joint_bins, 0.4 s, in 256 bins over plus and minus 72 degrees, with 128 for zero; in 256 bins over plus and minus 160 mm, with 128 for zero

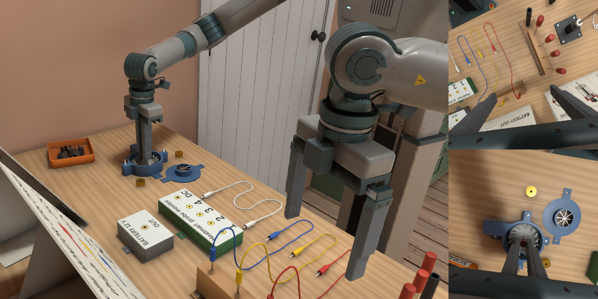R joints 48 30 -61 77 54 -85 23, 648 -245 849, 0 0 -100, -27 96 0, 15. L joints 50 57 -48 100 70 -99 33, 579 428 1036, 0 0 -100, 0 100 0, 128. Torso joints 887. Base. Camera 915 746 1396, -42 -78 -46, -89 45 5

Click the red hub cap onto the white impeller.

127 127 128 125 127 130 127 1 128 128 128 128 128 128 128 255 128 128 128 128
